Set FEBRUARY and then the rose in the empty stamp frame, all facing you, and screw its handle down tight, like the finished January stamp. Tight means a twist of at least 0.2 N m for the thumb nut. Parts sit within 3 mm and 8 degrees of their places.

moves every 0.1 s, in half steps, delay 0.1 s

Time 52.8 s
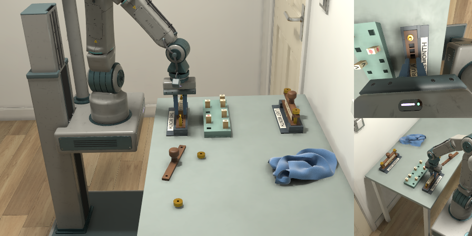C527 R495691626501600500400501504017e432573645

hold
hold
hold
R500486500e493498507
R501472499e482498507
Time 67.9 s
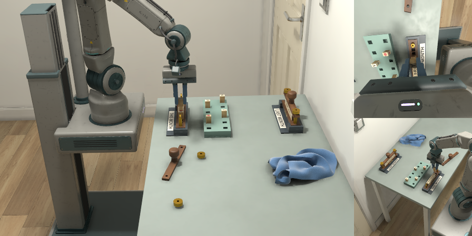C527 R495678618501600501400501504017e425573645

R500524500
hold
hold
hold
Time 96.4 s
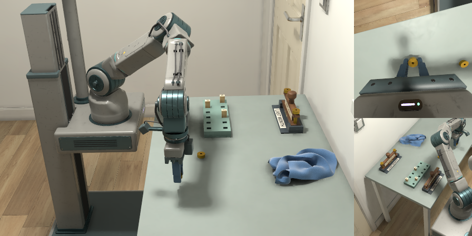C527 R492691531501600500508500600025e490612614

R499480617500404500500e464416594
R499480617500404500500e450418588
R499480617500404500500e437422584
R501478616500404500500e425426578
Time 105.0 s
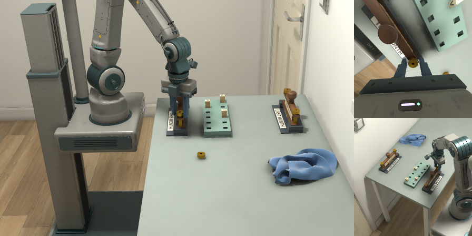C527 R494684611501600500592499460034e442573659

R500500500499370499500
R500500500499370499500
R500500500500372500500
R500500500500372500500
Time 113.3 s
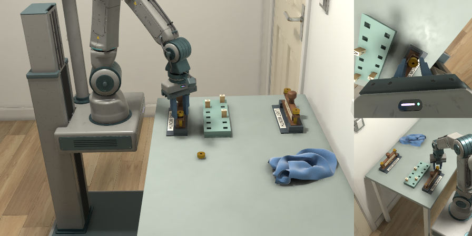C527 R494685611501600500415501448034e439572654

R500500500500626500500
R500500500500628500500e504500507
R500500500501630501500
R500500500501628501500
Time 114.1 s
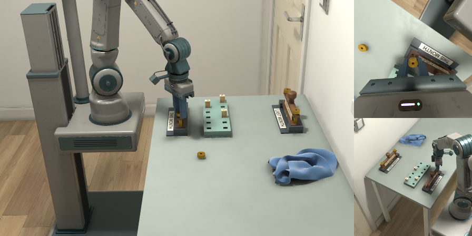C527 R494685610502600499456501590025e440572655

R499500501501630501500
R500500503501624501500
R500500503501596501500
R500500503501564501500
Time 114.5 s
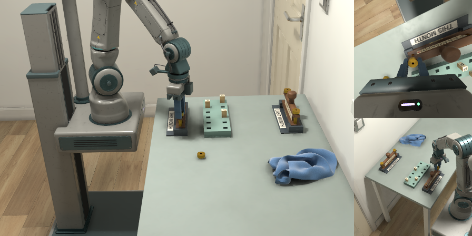C527 R494685610501600499542500591025e440572655

R500500503501546499500
R500500503501542499500e504500507
R500500503500542500500
R500500503501548501500
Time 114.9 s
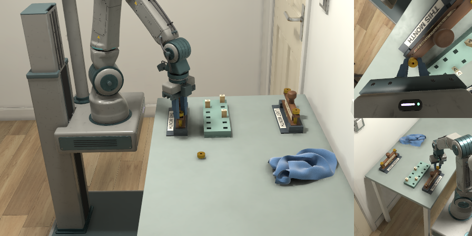C527 R494685610501600500574499567025e441572656

R500500503501576501500
R500500503500606500500
R500500503500624500500
R500500503501628499500
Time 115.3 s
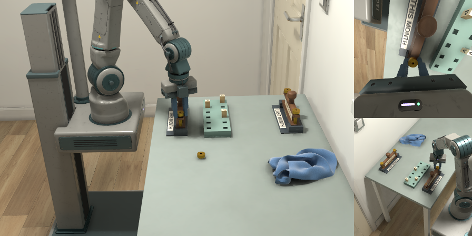C527 R494685610501600499597499522025e442573657

R500500503501630499500
R500500503503630500500e519504524
R500500503501630501500
R500500503501628501500
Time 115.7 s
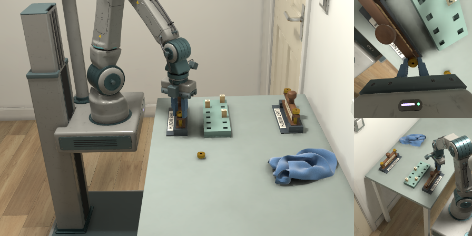C527 R494685610501600500578499437025e444573660

R500500503500628500500e550516558
R500500503500620500500
R501500501500580500500
hold
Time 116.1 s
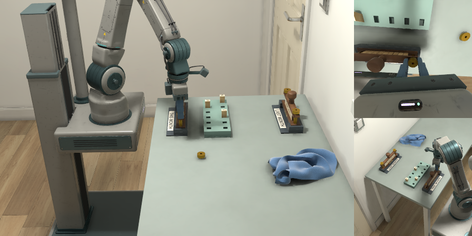C527 R494685610501600500502500400025e453576671

hold
hold
R501500501500450500510
R500500503500400500500
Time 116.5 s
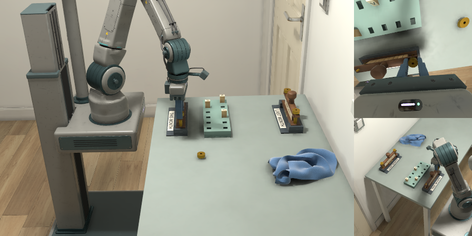C527 R494685610501600500487500401025e456577673

R500500500500372500500
R499500499500370500500
R501500499500372500500
R500498500500372500500
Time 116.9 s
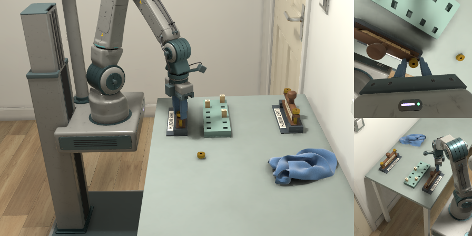C527 R494685611501600500560499420035e446573663

R500498500500372500500
R500500500500372500500
R500500500500372500500
R500500500501372499500
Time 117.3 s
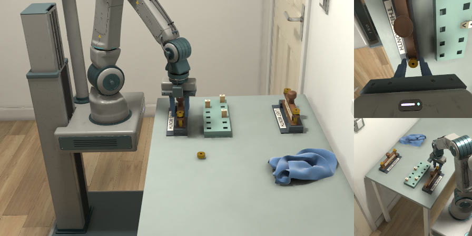C527 R494685611501600500600499497035e442573658

R500500500501370499500
R500500500500370500500
R500500500499372499500
R500500500499372499500
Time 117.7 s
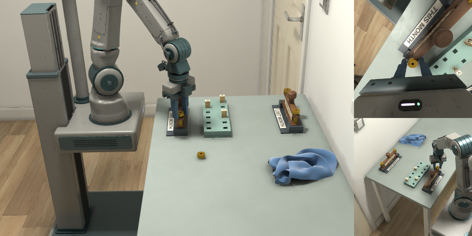C527 R494685611501600500564499577035e441572656

R500500500500372500500
R500500500500370500500
R500500500500372500500
R499500499499372499500
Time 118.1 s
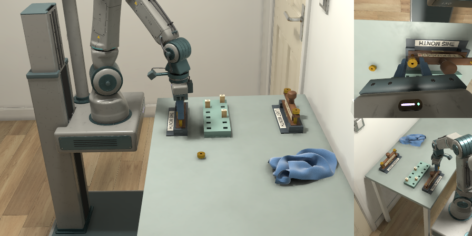C527 R494685611501600500480500598035e440572655

R500500500499372499500
R500500500500370500500
R500500500500370500500
R500500500500372500500
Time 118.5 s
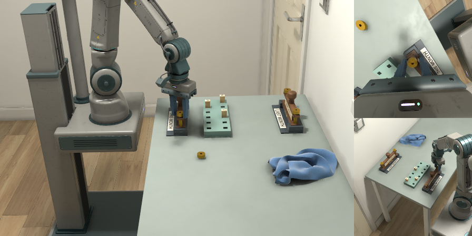C527 R494685611501600500411501546035e440572654

R500500500499372499500
R500500500499380499500
R500500500500420500500
hold
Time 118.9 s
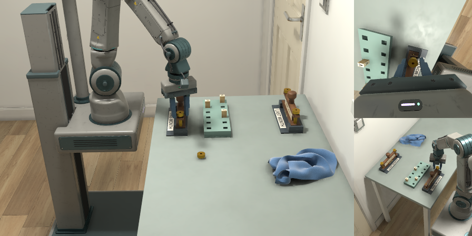C527 R494685611501600500408501461035e439572654

R500500500500494500500
hold
hold
R500500500500550500466
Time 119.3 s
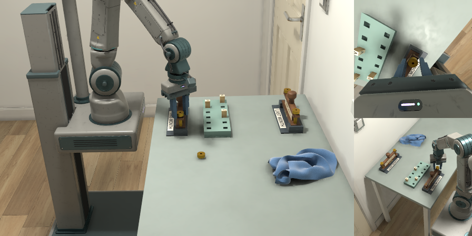C527 R494685611501600500415501447035e439572654

R500500500500600500500
R500500500500628500500
R500500500500630500500
R500500500500630500500e506502508
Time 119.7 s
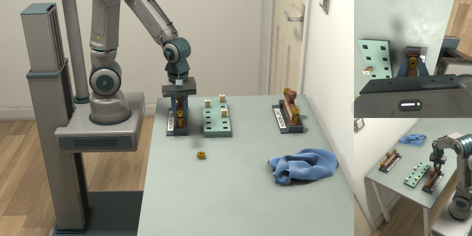C527 R494685611501600500400501499025e439572654

R500500500501628501500
R500500500501628501500
R500500500501630501500
R499500501500630500500
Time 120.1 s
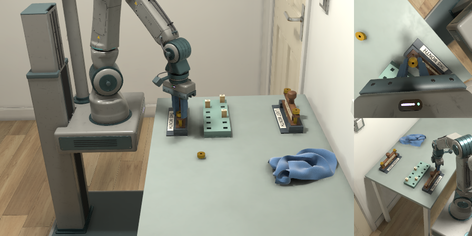C527 R494685611501600500437501578025e440572655

R499500501501628501500
R499500501501628501500
R499500501501628501500
R500500503501630501500
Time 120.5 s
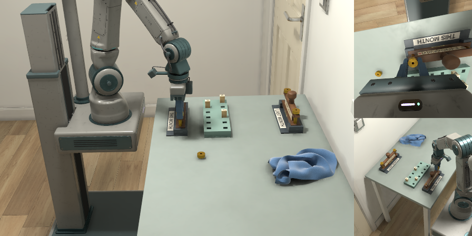C527 R494685610501600499522500598025e441573656

R499500504500624500500
R499500504500596500500
R499500504501564499500
R499500504503548500500
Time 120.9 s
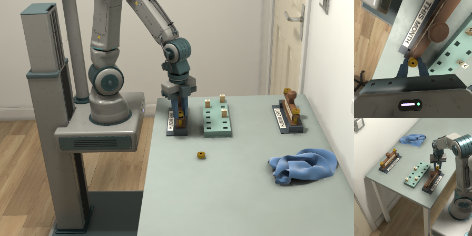C527 R494685610501600499586500551025e441573656

R499500504501544501500
R501500504501542501500
R501500504500546500500
R499500504501576499500e507502510
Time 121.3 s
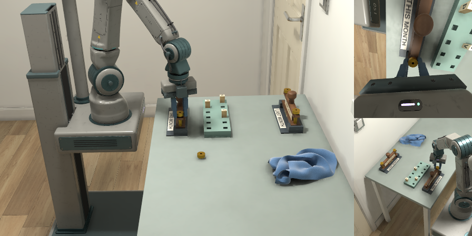C527 R494685610501600499598499521025e441573656

R499500504501606499500
R501500504503624500500
R501502504501628501500
R501500504501630501500
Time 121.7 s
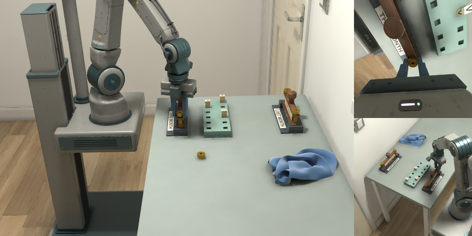C527 R494685610501600500590499457025e443573659

R501500504500628500500
R501500504500628500500
R500502503500620500500
R500500503500580500500
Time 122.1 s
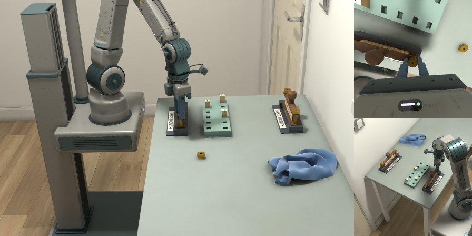C527 R494685610501600500522499403025e449574665

hold
hold
hold
R501500501500452500510
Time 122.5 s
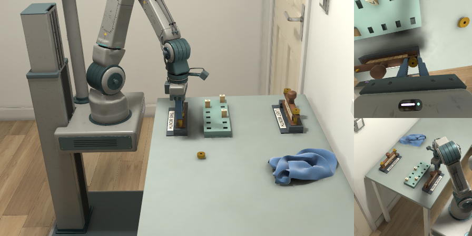C527 R494685610501600499487499401025e453576671

R501500501500404500509
R500500500501376499500
R500500500500374500500
R500500500500374500500
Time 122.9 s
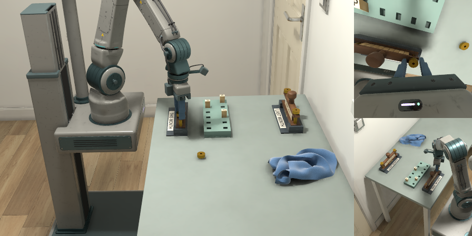C527 R494685611501600500539499408034e447574663

R500500500500376500500
R500500500500376500500
R500500500500374500500
R500500500500374500500
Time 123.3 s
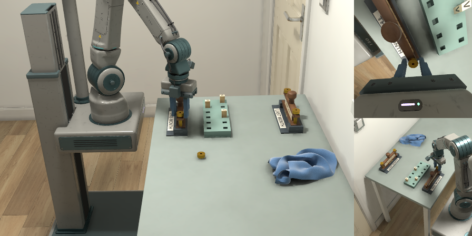C527 R494685611501600500596499470034e442573658

R500500500500376500500
R500500500500376500500
R500500500500376500500
R500500500500376500500
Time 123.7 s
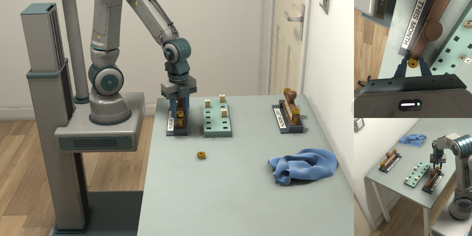C527 R494685611501600500584499554034e441573656

R500500500500374500500
R500500500500374500500
R500500500500374500500
R500500500501376499500
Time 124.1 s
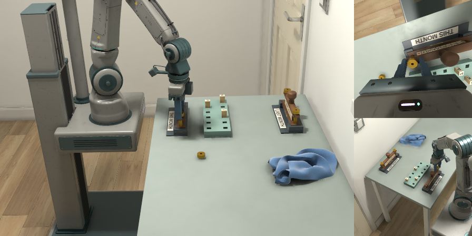C527 R494685611501600500512500599034e440572655

R500500500501376499500
R500500500499376499500
R500500500499374499500
R500500500500374500500
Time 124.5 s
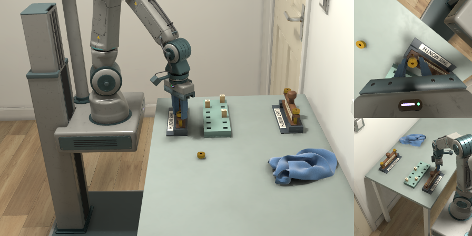C527 R494685611501600500432501573034e440572654

R501500499500374500500
R500500500500376500500
R500498500499384499500
R500500500500424500500
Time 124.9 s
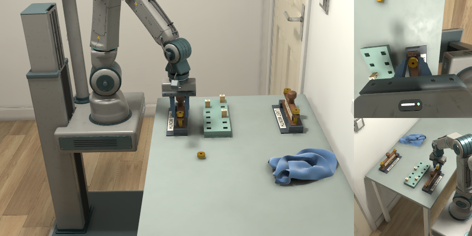C527 R494685611501600500400501495034e440572654

R500500500500468500500
hold
hold
hold
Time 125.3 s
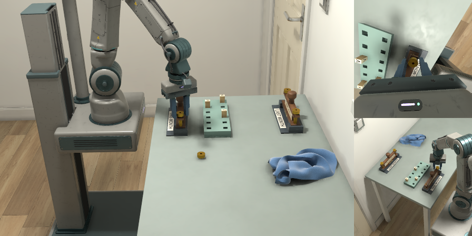C527 R494685611501600500408500461034e440572654

R500500500500500500466
hold
hold
hold
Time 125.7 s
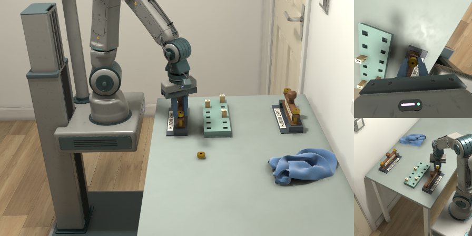C527 R494685611501600500408501462024e439572654

R500500500500526500500
R500500500500570500500
R500500500500604500500
R499500499500616500500
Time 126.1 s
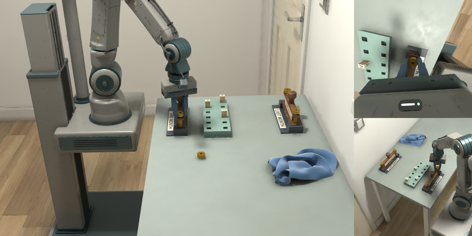C527 R494685611501600500402501481023e439572654

R499500499500620500500
R500500500501620501500e507502507
R500500500501620501500
R499500501501620501500
